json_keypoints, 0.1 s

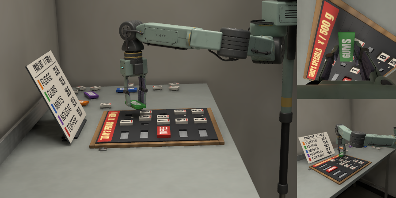R 733 122 74, 0 0 -100, -92 -39 0, 41. Base. Camera 742 1830 485, -3 -97 -23, -100 4 -4
{"arm": {"points": [733.0, 121.9, 193.7, 760.9, 133.9, 73.7, 705.1, 110.1, 73.7]}, "base": [0.0, 0.0, 0.000]}

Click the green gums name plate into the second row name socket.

{"arm": {"points": [727.6, 183.2, 193.3, 752.4, 190.5, 73.3, 702.2, 176.7, 73.3]}, "base": [0.0, 0.1, 0.000]}
